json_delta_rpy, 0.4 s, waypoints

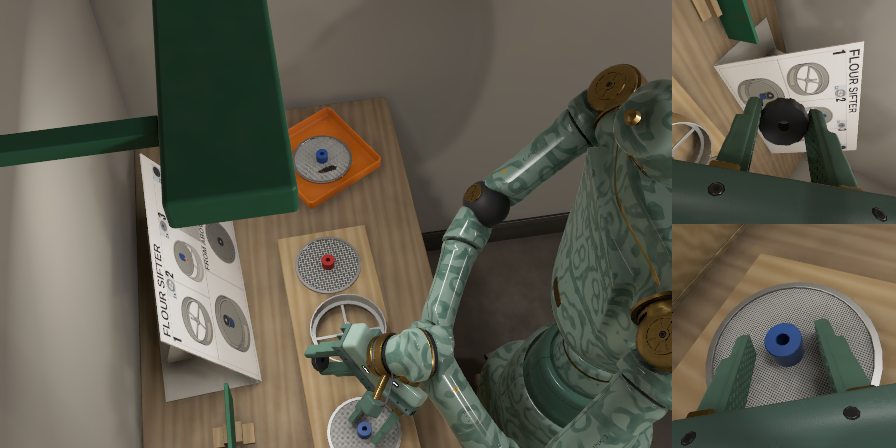R 520 233 35, 57 61 -54, 73 -68 0, 48. L 600 213 299, 77 -21 -60, 52 -33 79, 34. Base. Camera 550 762 1540, 2 -55 -84, -100 -1 -1

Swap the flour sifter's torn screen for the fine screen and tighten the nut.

{"right": {"position": {"x": 2.0, "y": 2.0, "z": -4.0}, "rotation": {"roll": -0.2, "pitch": -0.2, "yaw": -0.3}}, "left": {"position": {"x": -0.2, "y": -0.4, "z": 0.1}, "grip": 0.23}, "base": {"forward": 0.4, "left": 0.2, "turn_left": 0.0}}
